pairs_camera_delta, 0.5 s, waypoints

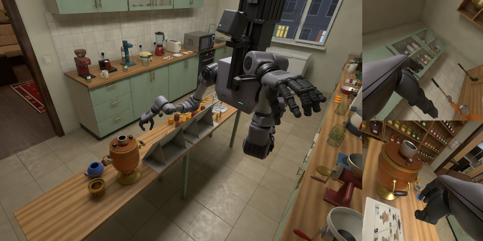R -236 57 1364, -4 83 55, -99 5 -15, 28, tips 15 25 124, 22 69 125, 5 69 125, -11 40 66, -27 38 60. L 264 -10 481, 20 96 -18, 3 18 98, 96, tips 15 12 123, 26 -105 124, 5 -106 125, -16 -106 122, -40 -102 103. Base. Camera 1117, 4 -83 -55

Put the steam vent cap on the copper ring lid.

R: position x=+0 y=-1 z=+1 rotation rx=-0.1 ry=+0.0 rz=+0.0 grip=+1 thumb thumb_x=+0 thumb_y=+0 thumb_z=+0 index index_x=+0 index_y=+0 index_z=+0 middle middle_x=+0 middle_y=+0 middle_z=+0 ring ring_x=+0 ring_y=+0 ring_z=-1 little little_x=+0 little_y=+0 little_z=+0 | L: position x=+0 y=+0 z=+1 rotation rx=+0.0 ry=+0.0 rz=+0.0 | base forward=-8 left=-142 turn_left=+6.7
